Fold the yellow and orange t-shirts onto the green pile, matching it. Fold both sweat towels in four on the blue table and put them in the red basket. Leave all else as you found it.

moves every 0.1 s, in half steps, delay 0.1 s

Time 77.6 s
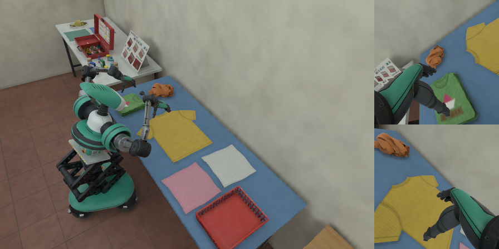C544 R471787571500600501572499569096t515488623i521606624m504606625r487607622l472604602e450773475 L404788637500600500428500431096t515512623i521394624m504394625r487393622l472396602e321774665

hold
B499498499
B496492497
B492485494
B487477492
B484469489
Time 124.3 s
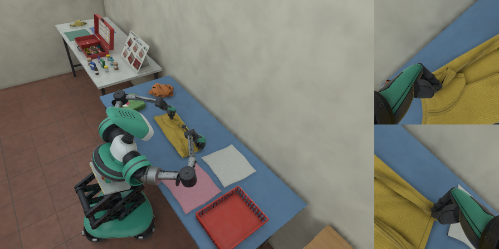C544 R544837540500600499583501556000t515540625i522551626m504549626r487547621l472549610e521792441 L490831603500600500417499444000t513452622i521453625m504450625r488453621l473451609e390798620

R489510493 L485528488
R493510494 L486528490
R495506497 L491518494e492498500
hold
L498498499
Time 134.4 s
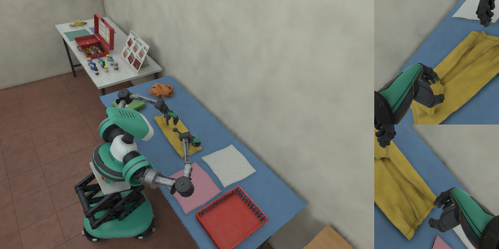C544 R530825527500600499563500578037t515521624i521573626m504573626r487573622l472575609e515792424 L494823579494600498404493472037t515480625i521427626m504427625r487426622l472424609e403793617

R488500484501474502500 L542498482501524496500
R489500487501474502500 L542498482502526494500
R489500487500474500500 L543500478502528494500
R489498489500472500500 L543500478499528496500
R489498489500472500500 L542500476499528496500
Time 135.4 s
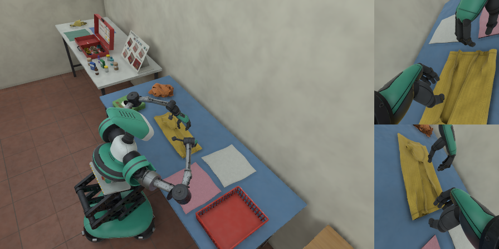C544 R524825521500600499518501598037t515521624i521573626m504573626r487573622l472575609e512797417 L517823568499600501402499521037t515480625i521427626m504427625r487426622l472424609e422795611

R489502495499470502500 L543506470498530499500
R488504499499472502500 L543506470501530498500
R485506500499472502500e503496503 L541508470501530498500
R485508502502472501500 L539510469500528500500
R485508502502472501500 L539510471498528499500
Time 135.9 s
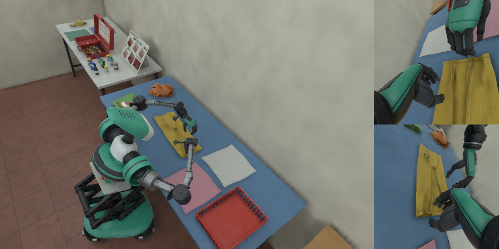C544 R521826521500600500490500599037t515521624i521573626m504573626r487573622l472575609e512797417 L529825559499600500412499548037t515480625i521427626m504427625r487426622l472424609e434798604

R487512503500474500500 L537512470498526499500
R486510505500474500500 L534514472501526498500
R486512505499474502500 L530512473501526498500
R489512503499476502500 L528512474501524498500
R491512504500478500500 L525514476500522500500
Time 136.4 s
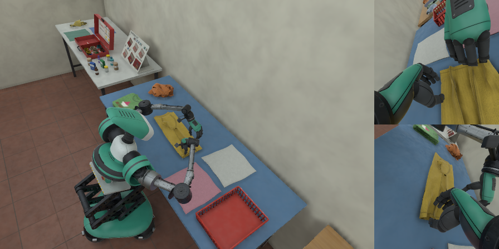C544 R518829522500600499469500595037t515521624i521573626m504573626r487573622l472575609e514798420 L537828553499600500425500566037t515480625i521427626m504427625r487426622l472424609e444801594

R490514506500478500500 L525518478500520500500
R491516504500478500500 L523520477498518499500
R493522504500482500500 L518530478500516500500
R495528503500484500500 L514540477500514500500e517512475
R495542503500488500500e503504505 L512546478501512498500
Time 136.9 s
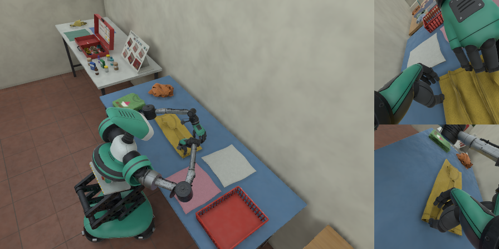C544 R516834523500600499453501588037t515521624i521573626m504573626r487573622l472575609e516800423 L542834547499600500436499577037t515480625i521427626m504427625r487426622l472424609e451804586

R495548503500490500500 L511546480501510498500
R496532501500494500500 L506530487
R498514499 L502512494500502500500
L500500500
hold
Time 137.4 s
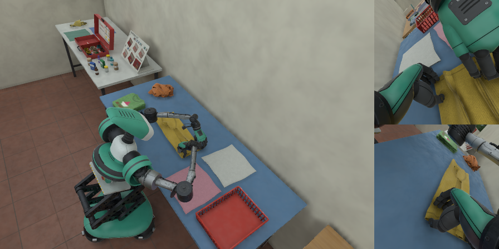C544 R515841523500600499447501585037t515521624i521573626m504573626r487573622l472575609e516801423 L544842543500600500441500581037t515480625i521427626m504427625r487426622l472424609e452807583

hold
R498502499 L500502500
R498504499 L500504500
R500506500 L500506500t501499500
R500506500
R500506500 Lm499499500
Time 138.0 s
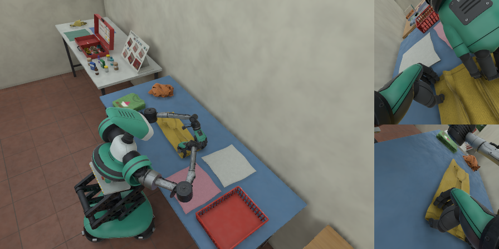C544 R515842523500600500447500585037t515521624i521572625m504572625r487573622l472575609e516801423 L544842543500600500441500581037t515480625i521428625m504427625r487426622l472424609e452807583

Rm499501500 L500506500i501499500
Ri500501500
L500506500m500499500
hold
Rm500502501 L500508500t501499499
R501506498i500502500 Li500498500
L500506500
hold
Lr500502500l500502500
Lt500496500i500502500m500501500r500505500l500505500
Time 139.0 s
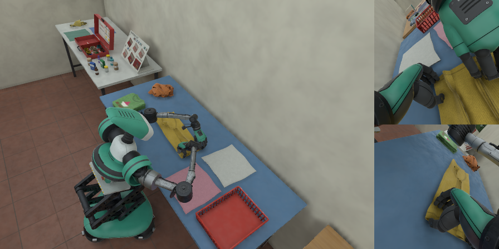C544 R515842523500600500447500585037t515521624i521573625m504573625r487573622l472575609e516801423 L544842543500600500441500581037t515479624i521427625m504427625r487428622l472426609e452807583

Rm501502501 Lt501491499i500504500m500502500
Lt501490499i500505500
Lm500502500r500502500l500502500
Rm500502501 Li500503500m500503500r500503500l500503500
R500506500 Lt499500500r500503500l500504500
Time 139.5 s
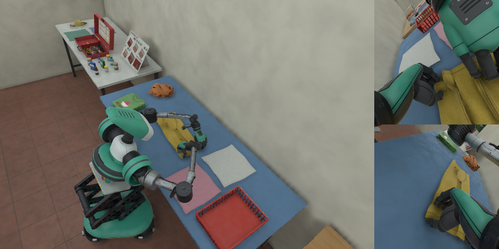C544 R515842523500600500447500585037t515521624i521573625m504573625r487573622l472575609e516802423 L544842543500600500441500581024t516470623i521431625m504430625r487433622l472431609e452807583

Ri500501501 L499506502t499501501r500503500
Lt499502501l500502500
Lr500502500l500502500
Rt500502500i500498500m500500501r500497500l500497500 Lt500499500i500502500m500502500
R499506502t500505500i500494500m500496501r500495500l500495500 L499506504t501487496i500508498m500505499
R497506505m500495500r500495500l500495500 L496508507t503474490i499515496m500508498r500501500
R496506507t500504500i500494500m500495500r500495500l500495500 L496506509t504466484i499519494m501510497r500502500l500501500
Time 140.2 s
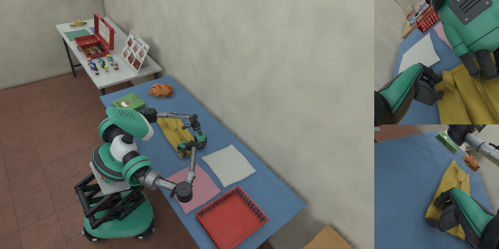C544 R515842524500600500447500585031t515524624i521570626m504570625r487569622l472571609e516801424 L544842544500600500441500581014t516465622i521437624m504435624r487437622l472435609e452807584

R497506505t500504500i500494500m500495500r500495500l500495500 L496504509t503475488m501508498r500503500l500502500
R497506505t500504500i500494500m500496500r500495500l500495500 L496506507i500516494m500508498r500503500l500503500
R497506505t500504500i500494500m500496500r500495500l500495500 L494508507t503478489i500517494m500509498r500503500l501504500
R496506507t500504500i500494500m500496501r500495500l500495500 L494508509t503478488i499519493m500510497r500503500l501504500
R496506507t500504500i500494500m500496501r500494500l501495500 L494508509t503477488r500503500l500503500
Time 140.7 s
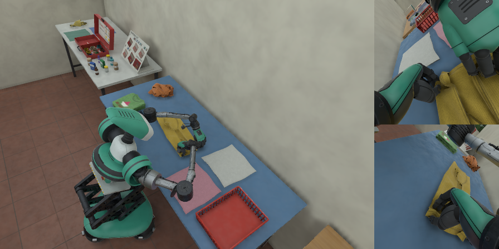C544 R514842525500600500447500585018t515529624i521561626m504562625r487561622l472564609e517801425 L543842545500600500441500581000t517454620i521440624m504439624r487441622l472439609e451808586

R496506507t500505500i500494500m500496501r500494500l501495500 L496508509t503476487i500520492m500510496r500503500l500503500
R497508505t500505500i500493500m500495500r500494500l500495500 L496508509i501521492m501510496
R499506504t500506499i500493499m500495500r501494500l500495500 Lt504475486m501511496r500502500l500502500
Rt500508499i500492498m500495500r501494500l500495500
Rt500503499m500495500r500494500l500495500 Li498522491r500502500l500501500
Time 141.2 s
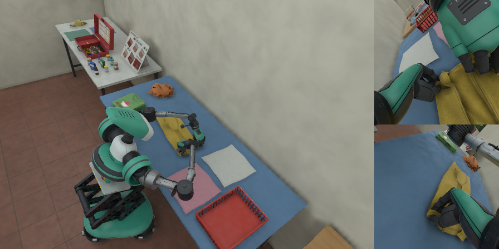C544 R513842527500600499447500585007t515531625i521552626m504555625r488552622l472555609e518801426 L542842546500600500441500581000t517455620i522440625m504441625r487445622l472443609e450808587

Rm500495500l500495500 Lt503474485m500511495l500501500
Rt501506499i500498500m500499500l500496500 L499508504l500501500
Rt502521494i499492497m500497498 Lt502473485i497522491m501511495r500501500l500501500
Rt504535486i498484493m500494496 Ll500501500
Rt506545477i497478489m501489494 Lm501511495r500501500l500501500
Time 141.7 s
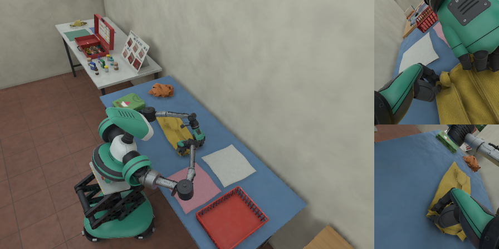C544 R513842527500600499447501585003t514532625i521549625m504552625r487547622l472549609e518801426 L542842546500600500441500581000t518455621i522440625m504442625r487447622l472444609e450808587

R500506500 Lt502472484i498523490m500512495l500501500
Lr500501500
Rt506543477i497477488
Rm500488494
R500502500 L501504504
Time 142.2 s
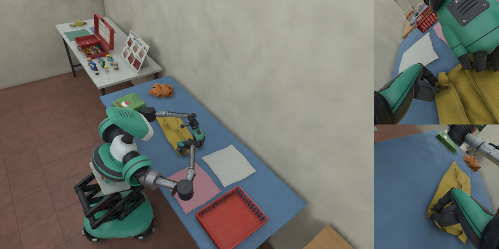C544 R513842527500600499447501585001t514534625i521549625m506552625r487548622l472549609e518801426 L542842546500600500441500581000t515455621i516440625m504443625r487448622l472446609e450808587

R499490502 L500492506
R497478505500498500500 L500478508
R496466507 L500466508
R494460509 L498460508l500501500
R494458509502500501500 L496456509
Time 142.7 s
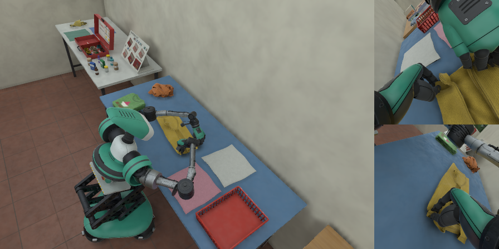C544 R512836528500600499447500585001t515534625i521549625m509552625r487548622l472549609e518799428 L542837548500600500441500581000t515455621i516440625m504443625r487448622l472446609e450805587

R493458511 L495456511
R492458514 L493456513
R490458516 L492456514
R489458518 L489456518
R489460520e503476519 L489460520
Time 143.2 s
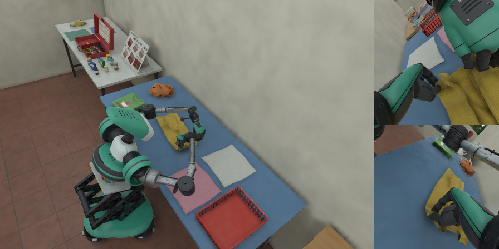C544 R510825532500600500447500585001t515534625i521549625m509552625r487548622l472549609e519796432 L540825552500600500441500581000t515455621i516440625m504443625r487448622l472446609e449800587

R489464520 L489462520
R489468518 L489468520e494478507
R489470518 L489468518
R490476516 L488474515
R493486511 L492484508
